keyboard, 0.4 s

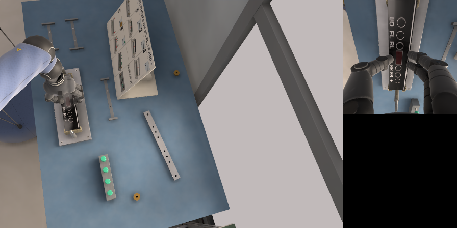R -268 1084 448, 2 100 0, 96 -2 26, 34, tips 0 -28 176, 15 28 178, -15 28 178. Base. Camera 2002, 15 93 35, 99 -16 0

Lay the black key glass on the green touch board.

> z19 thumb 0 -22 4 index 0 17 2 middle 0 17 2
